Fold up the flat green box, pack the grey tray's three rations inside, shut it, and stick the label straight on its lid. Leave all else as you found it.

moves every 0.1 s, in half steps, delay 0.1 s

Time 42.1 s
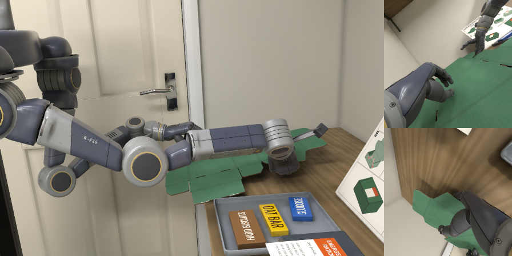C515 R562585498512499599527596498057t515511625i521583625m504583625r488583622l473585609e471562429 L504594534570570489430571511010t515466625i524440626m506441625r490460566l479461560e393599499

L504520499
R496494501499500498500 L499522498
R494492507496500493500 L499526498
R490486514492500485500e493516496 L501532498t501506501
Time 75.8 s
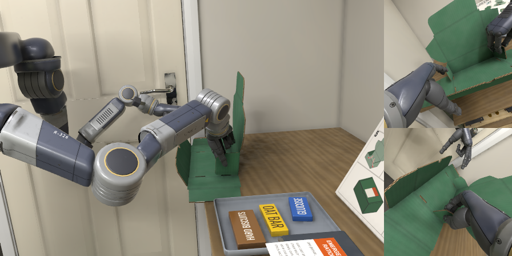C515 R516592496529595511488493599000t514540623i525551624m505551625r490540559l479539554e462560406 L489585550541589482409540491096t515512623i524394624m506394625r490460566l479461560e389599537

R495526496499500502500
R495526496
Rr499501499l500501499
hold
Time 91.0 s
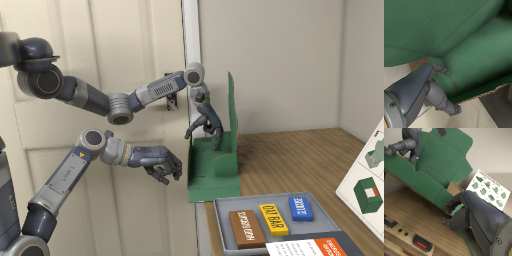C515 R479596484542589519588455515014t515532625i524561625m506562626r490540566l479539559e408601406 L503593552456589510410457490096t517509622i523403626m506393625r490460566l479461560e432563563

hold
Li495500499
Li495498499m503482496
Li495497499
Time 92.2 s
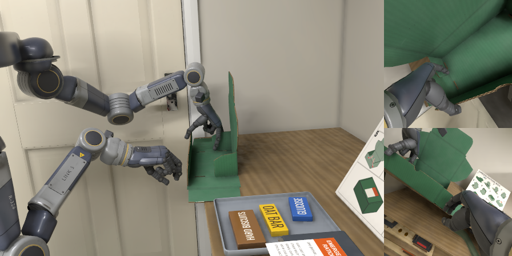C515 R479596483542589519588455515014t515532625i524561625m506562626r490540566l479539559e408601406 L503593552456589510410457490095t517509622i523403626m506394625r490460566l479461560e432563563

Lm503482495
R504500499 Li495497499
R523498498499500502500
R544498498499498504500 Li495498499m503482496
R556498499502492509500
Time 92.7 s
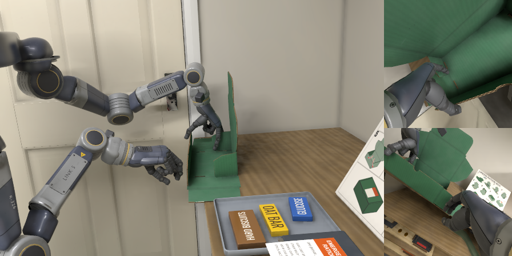C515 R481595483542589519588455515014t515532625i524561625m506562626r490540566l479539559e410601406 L503593552456589510410457490096t517509622i523402626m506393624r490460566l479461560e432563563

R558496499503486513500 Lt500499500i495499500m503483497
R557490505502482517500e569476492 Li495500500
R553484512501480521500m500501500
R545482518499478527500 Li495501500
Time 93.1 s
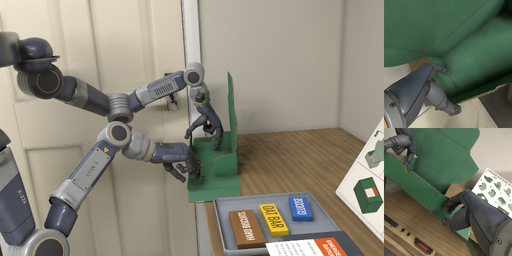C515 R494594484529593523590465525013t515532625i523560625m506561625r490540566l479539559e427595405 L503593552456589510410457490095t517508622i523403626m506393625r490460566l479461560e432563563

R536482526498478531500 Li495501500
R528482533496480530500i501505501
R523484537494478529500
R517486538494476529500i501506502 Lt499499501
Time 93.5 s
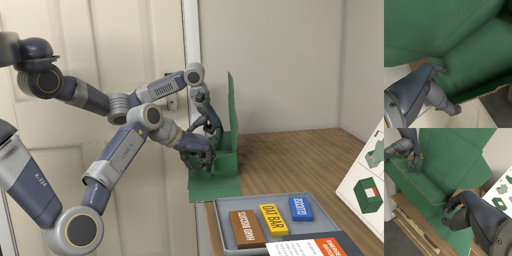C515 R499591489508597524591483538013t515532625i523558624m506562625r490540566l479539559e440587408 L503593552456589510410457490096t517509622i523403626m506393625r490460566l479461560e432563563

R515488537495478528500
R511494542494482521500
R506498547496484515500 Lt500498500
R495500550498490508500
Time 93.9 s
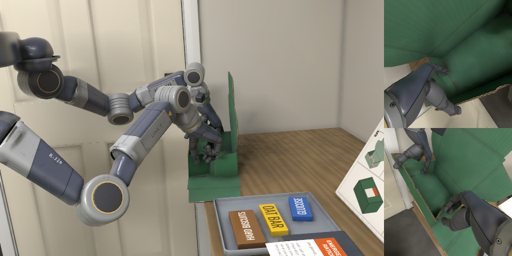C515 R502588497485597518585503552015t515532625i524563626m506562625r490540566l479539559e452575415 L503593552456589510410457490096t516510622i523403626m506393625r490460566l479461560e432563563

R487500548i501501500
R487502532i501500500 Li495500500
R491502516t502500500i500498499
R494502509i499498499 Li495499500
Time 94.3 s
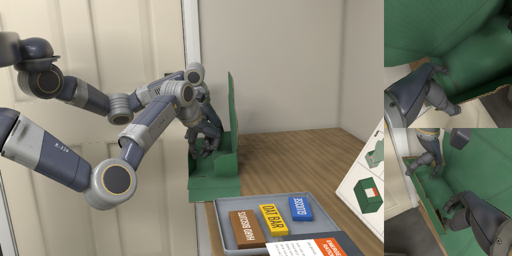C515 R500588507481597516582507556015t513533624i525564626m506562625r490540566l479539559e454572422 L503593552456589510410457490096t516509622i523403626m506393625r490460566l479461560e432563564

R495502505 Li495498499
R500502492t503499500
R508502479t503498500 Li495496498m503484497
R515502467 Li495494497
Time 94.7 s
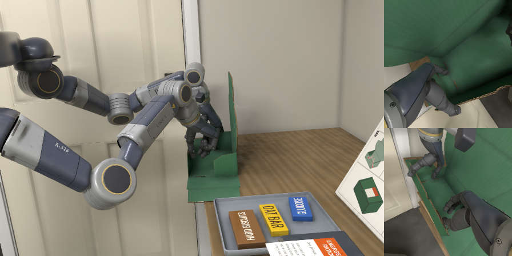C515 R499588507481597516582507556013t515534624i524562625m506562625r490540566l479539559e454572422 L503593552456589510410457490096t516510622i523404627m506393625r490460566l479461560e432563564

R517500461500502500500 Li495492497
R511500459501506498500 Li495490496
R504500462502508494500t500499500 Li495488496
R498502470503510490500t499500500 Li495487495
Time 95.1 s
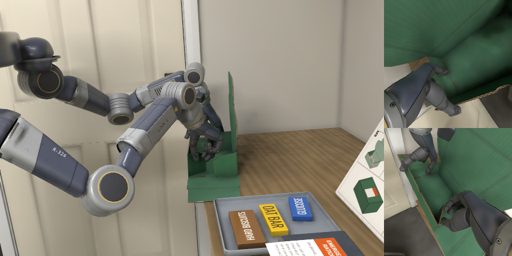C515 R502588499482597517584506554015t516531624i524562625m506562625r490540566l479539559e453574417 L503593552456589510410457490096t516509622i523403627m506393625r490460566l479461560e432563564

R494504478503512488500t499501500e482524474 Li495486495m502485498
R493506481504510486500 Li495486494
R493506481504510486500 Li495485493
R491510479505514483500 Lm503486498
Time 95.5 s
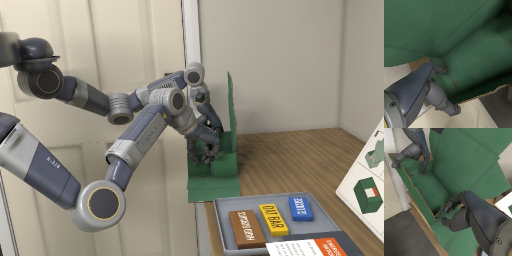C515 R501588494492597521588497548015t516532624i524562625m506562625r490540566l479539559e449580412 L503593552456589510410457490096t516509622i523399626m506392625r490460566l479461560e432563563

R492512477504516478500 Li495485493
R494510484502512484500 Lm503487498
Li495485493
Li495485493m503487499
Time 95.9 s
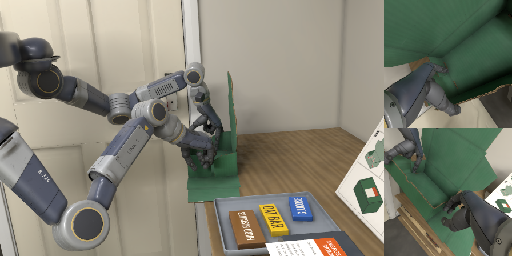C515 R499590490507597524591484538015t516532624i524562625m506562625r490540566l479539559e441587408 L503593552456589510410457490096t516509622i524397625m506392625r490460566l479461560e432563563

Lt501499500i495485493m503488499
hold
hold
Lm504488499
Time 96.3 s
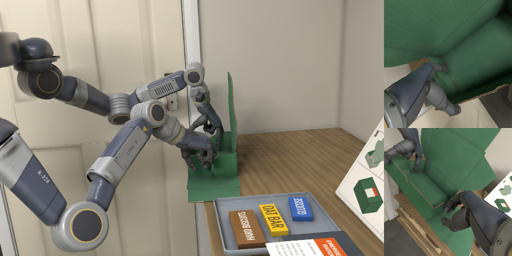C515 R500590490507597524591483538015t516532624i524562625m506562625r490540566l479539559e441587408 L503593552456589511410457490096t516508622i525392623m506392625r490460566l479461560e432563564

R503502503 Li493491495
Lm504489499
Li493492496
hold
Li492492496
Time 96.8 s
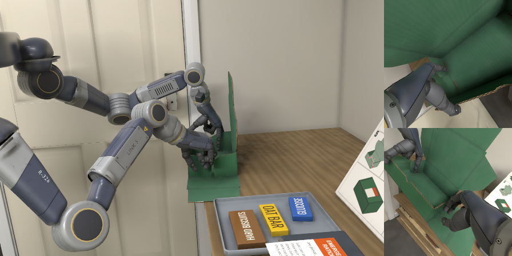C515 R500591490507597524591484538015t516532624i524562625m506562625r490540566l479539559e441587408 L503593552456589511410457490096t516508622i525391623m506393625r490460566l479461560e432563564

Li492493497
Li492494497m505489499
Li492495497
hold
R501486498 Lt500500501i491496498
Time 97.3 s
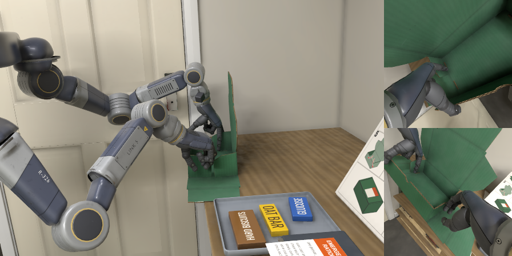C515 R500591490507597524591484538015t516532624i524562625m506562625r490540566l479539559e441587408 L503593552456589510410457491096t516508622i525391623m506393625r490460566l479461560e432563564

R502462494 Li491497498
R500444492 Lm505489498
R501440490 Lt500498500i491499498
R504442495501502496500 Li491501499m505489498
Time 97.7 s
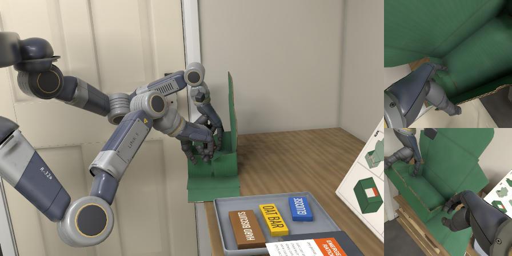C515 R500583489508597524591483538015t516532624i524562625m506562625r490540566l479539559e444584409 L503593552456589510410457490096t516511622i525391623m506393626r490460566l479461560e432563563

R508448502501504488500 Li491503500
R511458511499506481500 Li491505502
R515466521499508473500e511488507 Li491508503
R518470526500508469500 Li491511503m506489498
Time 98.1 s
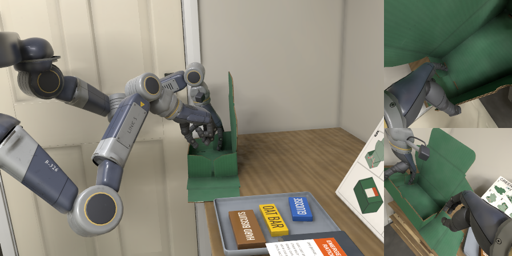C515 R502572489516596524590476535015t516532624i524562625m506562625r490540566l479539559e448580411 L503593552456589510410457490096t516510622i525392623m506393625r490460566l479461560e432563564

R519474528501510465500 Li491512503
R521476529501510465500 Lt499498500i491512502
R521476529501510465500 Li491512502
R524474527501510467500 Li491513502
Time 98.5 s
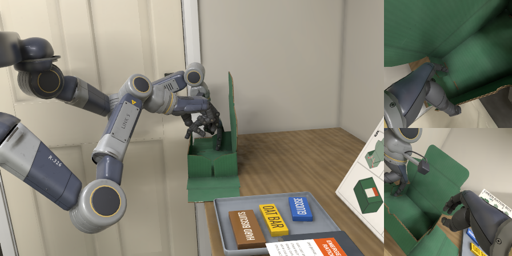C515 R508564496544587522582451528015t516532624i524562625m506562625r490540566l479539559e449579414 L503593552457590510410458490096t516509622i524396624m506394625r490460566l479461560e432563564

R527472524500508471500 Li491514503
R535470516499506481500
R541470509500504492500 Li491513503
R543476503
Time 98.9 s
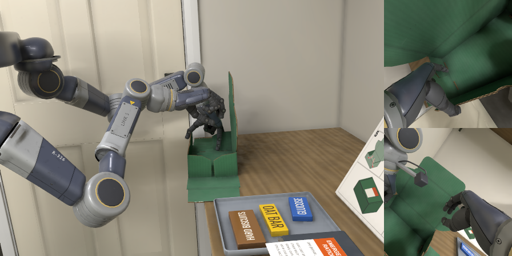C515 R514558500560578519574437524015t516532624i524562625m506562625r490540566l479539559e451577417 L504593552457590510410458490096t516509622i524396625m506394625r490460566l479461560e432563564

R540488498e517480498
R538498498e512486493 Li491512502
R538502498
R536504495 Li493504500m505488498
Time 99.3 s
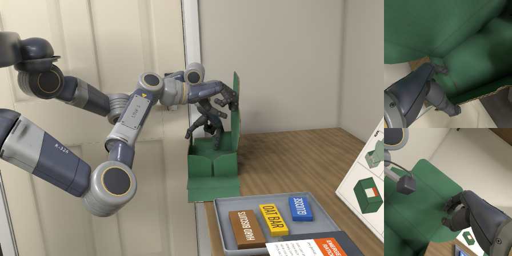C515 R523555501561577519573436523014t516532624i524562625m506561625r490540566l479539559e455571418 L503593552457590510410458490096t516509622i522403627m507394625r490460566l479461560e432563564

R536504495
R536504495501500498500 Li494502500
R538504498m500503501
R530504498 Li494501500
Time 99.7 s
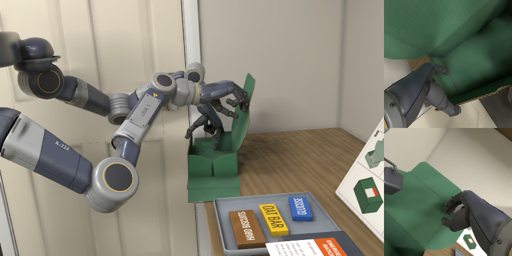C515 R530556500561577519573436524013t516532624i524562625m506559624r490540566l479539559e456570418 L503593552456590510410457490096t516509622i522403627m507394625r490460566l479461560e432563563

R515502498m500505501
Rm500505502 Li495500499
Rm500505502 Li495498499m504488499
Li495497499
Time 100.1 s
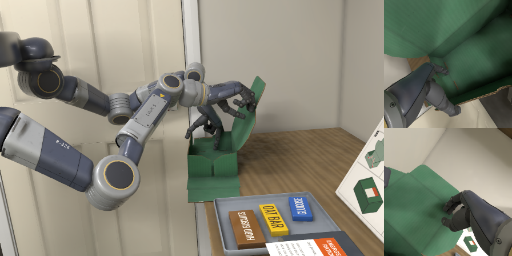C515 R534556500561577519573436523014t515532624i524562625m506560624r490540566l479539559e456569418 L503593552456589510410457490096t516509622i522403627m507394625r490460566l479461560e432563563

Li495497499
Rm500504502
Li496495498
Lm503488499
R506504500t500491500i500508500m500513500 Li496494498
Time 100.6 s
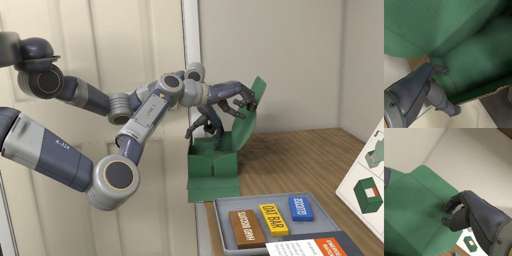C515 R534556500561577519573436523015t515532624i524562625m506562626r490540566l479539559e456569418 L503593552456589510410457490096t516509622i522403627m507393625r490460566l479461560e432563563

R517508498t500483500i500517500m500523499 Li496495498
R511504499t500484500m500526499
R487500501i500509500m500521499 Li496494498
R466494503 Lm503488498
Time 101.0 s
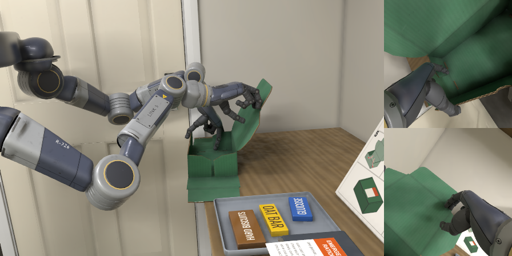C515 R536557500561577519573436523046t515518624i524576625m506580624r490540566l479539559e456569418 L503593552456589510410457490096t516509622i523403626m507394625r490460566l479461560e432563563

R451490503m500505500e495508495 Li496495499
R440498500m500500501
R431514494m500497501 Li496496499
R425528486499500502500m500494501
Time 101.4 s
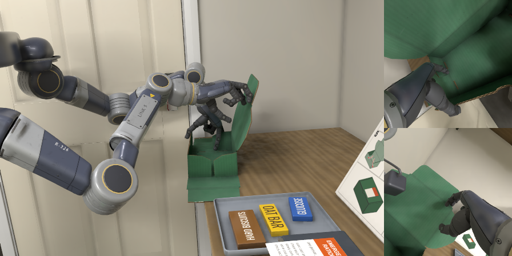C515 R526555500562576520573435523056t515514624i524579625m506591624r490540566l479539559e455572417 L503593552456589510410457490096t516509622i523402626m507393625r490460566l479461560e432563563

R423538477499502504500m500492501 Lm503489499
R427544464498504506500m500492500
R433546449498506508500e455544467
R439546442497508510500m500497500
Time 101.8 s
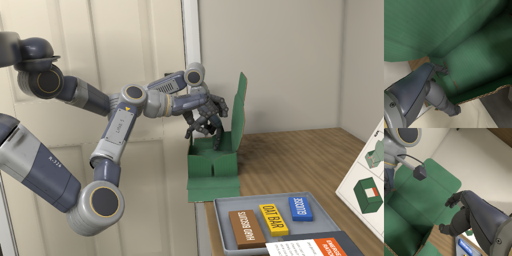C515 R509563494560578518574437522052t515514624i524579625m506582625r490540566l479539559e446582413 L503593552456589510410457490096t516509622i523402626m507393625r490460566l479461560e432563563

R441548442497508510500 Li496495498m502489499
R439556450498508508500
R436562460 Li496496499
R438566471498502501500 Li496498500
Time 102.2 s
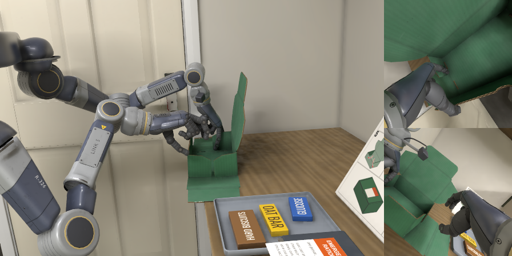C515 R494575481557581514579442518050t515514624i524579625m506579625r490540566l479539559e427595404 L503593552456589510410457490096t516509622i523402626m506393625r490460566l479461560e432563563

R442570478498500499500
R453564483501500496500e357532492 Li496496498m503490500
R468544489502498492500e353518514 Li496494498
R481530493503496490500e343504544 Lt500499501i496494498
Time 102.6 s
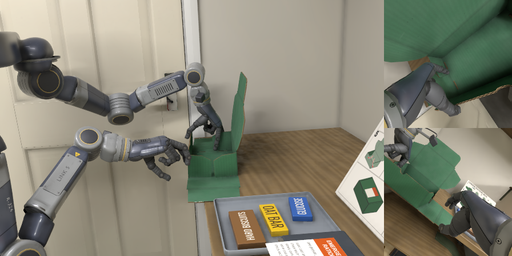C515 R483588476558581514578441518050t515514624i524579625m506579625r490540566l479539559e405601402 L503593552456589510410457490096t516509622i523402627m506393625r490460566l479461560e432563563

R485528494503496490500e350488555
R486536490504496485500e366472544
R492544485507496475500e377460535 Li496493497
R491548487507492475500e412464520
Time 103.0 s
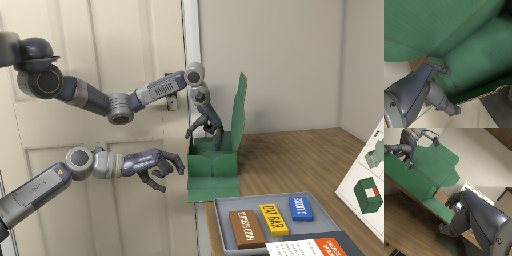C515 R480594474564574517572433519050t515514624i524579625m506579625r490540566l479539559e373599411 L503593552456589511410457490096t515510622i523402626m506393625r490460566l479461560e433563563

R491542495505490481500e460480493 Li496494498
R493540496504490486500e498500460 Lt501499500m503491499
R498534493504492486500e523512438 Li495496499
R504532493505492483500e539514432
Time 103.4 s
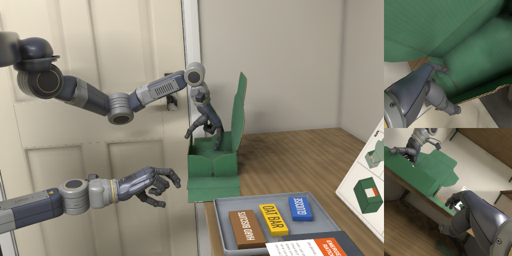C515 R478603472573563525560423520050t515514624i524579625m506579625r490540566l479539559e361595409 L503593552456589511410457490096t516509623i523401626m506393625r490460566l479461560e433562563

R512534493506490479500 Li495497499
R514538494508488477500
R519546493508484477500 Li495498499m503492499
R522548496506482477500
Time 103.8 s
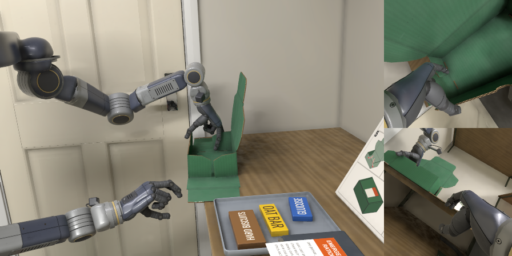C515 R480611471580550533546414520050t515514624i524579625m506579625r490540566l479539559e371597396 L503593552456589511410457490096t516509622i523401626m506393625r490460566l479461560e432563563

R515530500504488485500e536508491 Li496499500m503492500
hold
Li496500500
hold
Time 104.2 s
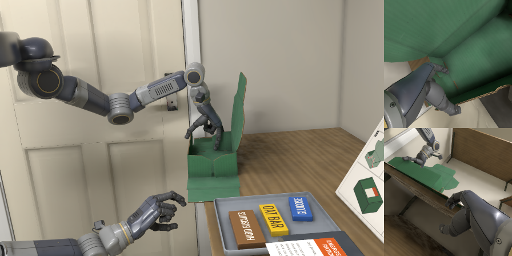C515 R482617471582540542534408521050t515514624i524579625m506579625r490540566l479539559e378599393 L503593552456589511410457490096t516509622i523402626m506393625r490460566l479461560e432563563

R500502500
hold
hold
Lm503492499
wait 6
Li496500500m503493500
hold
hold
Li496499499
hold
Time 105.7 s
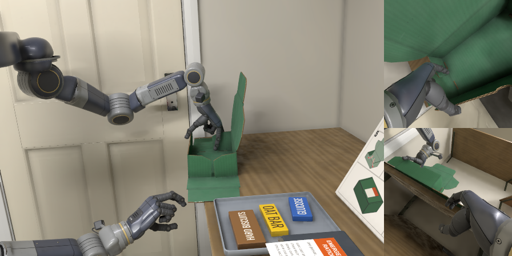C515 R482617471582540541534408521050t515514624i524579625m506579625r490540566l479539559e378599393 L503593552456589511410457490096t516510622i523402626m506393625r490460566l479461560e432563563

hold
Li496501500
Lt501498500i495502501
hold
Li496501500
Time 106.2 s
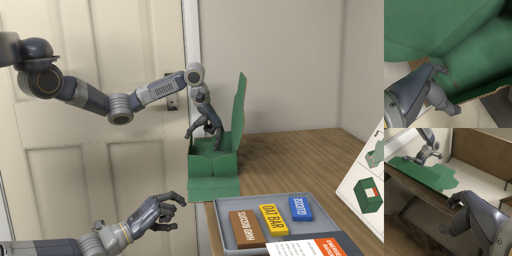C515 R482617471582540541534408521050t515514624i524579625m506579625r490540566l479539559e378599393 L503593552456589511410457490096t516509622i523402627m506393625r490460566l479461560e432563563

Li496499499
Li496498499
Li496498499
hold
Li496499499
R504500499 Li496498499
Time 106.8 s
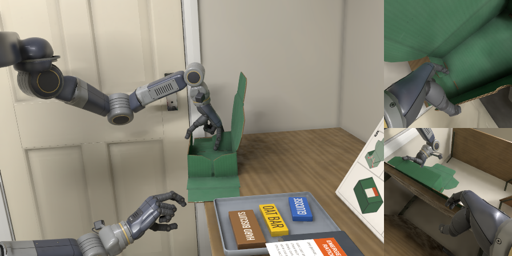C515 R482617471582540541534408521050t515514624i524579625m506579625r490540566l479539559e378599393 L503593552457589511410458490096t516509622i523402626m506393625r490460566l479461560e432563563

R523500500
R543500501e530508512 Li496499500m502493500
R543484503499502504500e525506507 Li496500500
R528466505499504510500e510502501
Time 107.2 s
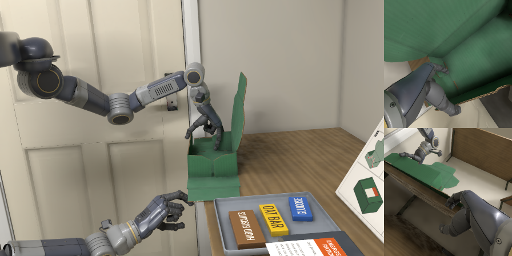C515 R489615471582541541535409521050t515514624i524579625m506579625r490540566l479539559e382600395 L503593552457589511410457490096t516509622i523402626m506394625r490460566l479461560e432563563

R514450504498506516500e497500497 Li496500500
R503442505495506519500m500501500
R500450506493504519500m500502500 Li495500500
R500464508494502515500m500503500 Li495501500m503492500
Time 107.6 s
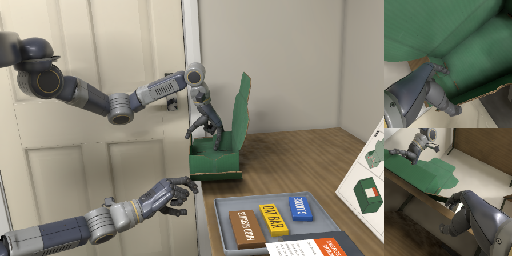C515 R490606472578551537546414521049t515514624i524579625m506577625r490540566l479539559e381600395 L504593552456589510410457490096t518510622i523403626m506394625r490460566l479461560e433563563

R502472509495502511500 Lt499498501i495500500
R504474507495502509500m500503500
R505474505495502509500m500503500 Li495499499
R504474507494502513500 Lt498498500i495498499
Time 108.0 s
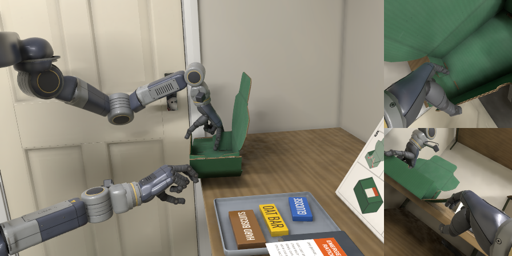C515 R491600473574558534553419524050t515514624i524579625m506580625r490540566l479539559e380600399 L504593552456589510410457490096t518510622i523403627m506394626r490460566l479461560e433563563

R503472511493502517500 Lt498498500
R502470515491500516500m500500501 Li495499500m504492499
R502468515491500518500i500502500m500498500
R504462518489500524500 Li495498499
